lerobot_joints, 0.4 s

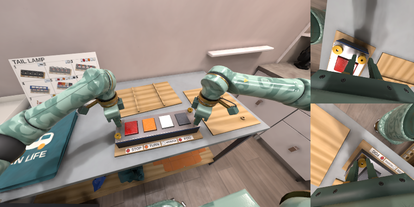R joints 91 66 -82 128 -131 111 158, 411 -274 878, 0 0 -100, -74 67 0, 23. L joints 81 22 -67 100 123 -136 -139, 496 77 878, 0 -1 -100, 99 15 0, 35. Torso joints 234. Base. Head -14 46. Camera 191 -20 1269, 68 -17 -72, -25 -97 0
{"right_j1.pos": 90.7, "right_j2.pos": 66.1, "right_j3.pos": -81.6, "right_j4.pos": 128.4, "right_j5.pos": -131.2, "right_j6.pos": 110.7, "right_j7.pos": 158.1, "right_grip.pos": 21, "left_j1.pos": 80.7, "left_j2.pos": 21.8, "left_j3.pos": -66.7, "left_j4.pos": 100.1, "left_j5.pos": 123.1, "left_j6.pos": -136.2, "left_j7.pos": -138.6, "left_grip.pos": 32, "t1.pos": 233.5, "forward.pos": 0.0, "left.pos": 0.0, "turn_left.pos": 0.0, "pan.pos": -14.3, "tilt.pos": 45.6}

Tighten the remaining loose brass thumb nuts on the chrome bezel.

{"right_j1.pos": 91.6, "right_j2.pos": 66.1, "right_j3.pos": -82.5, "right_j4.pos": 128.4, "right_j5.pos": -131.0, "right_j6.pos": 110.6, "right_j7.pos": 151.8, "right_grip.pos": 35, "left_j1.pos": 81.7, "left_j2.pos": 22.3, "left_j3.pos": -67.9, "left_j4.pos": 100.2, "left_j5.pos": 122.9, "left_j6.pos": -134.3, "left_j7.pos": -133.3, "left_grip.pos": 36, "t1.pos": 233.5, "forward.pos": -0.1, "left.pos": -0.1, "turn_left.pos": 0.0, "pan.pos": -14.2, "tilt.pos": 45.6}
